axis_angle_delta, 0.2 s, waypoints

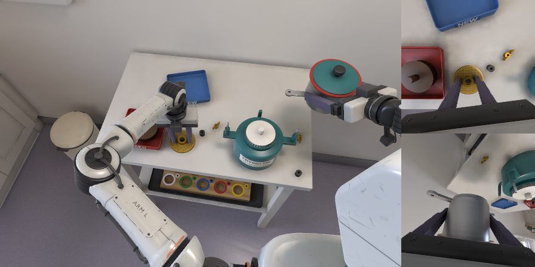R 586 -50 233, 73 38 -57, -46 89 1, 114. L 506 386 18, 0 0 -100, 8 -100 0, 44. Base. Camera 49 233 890, 48 9 -87, 10 -99 -5

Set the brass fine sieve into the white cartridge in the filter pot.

right position: -0.1 0.0 0.2; rotation: 0.40 -0.92 0.00 0.2; gripper: 10.4
left position: 0.0 0.0 0.0; rotation: 0.00 0.01 -1.00 0.5; gripper: 0.4
base: 0.0 0.0 0.0
